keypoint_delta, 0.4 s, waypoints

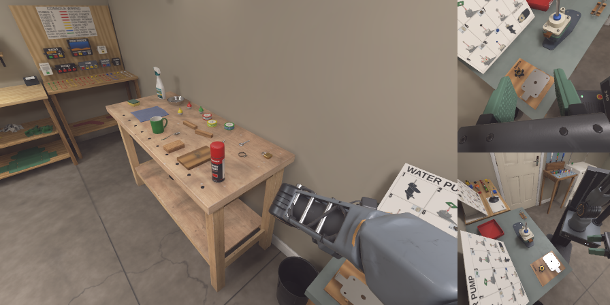R 287 433 290, 85 50 -13, -14 -1 -99, 52. Base. Head 17 34. Camera 728, 0 55 83, 100 0 0

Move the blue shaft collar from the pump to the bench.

R500500500500499498499500499 B500500362
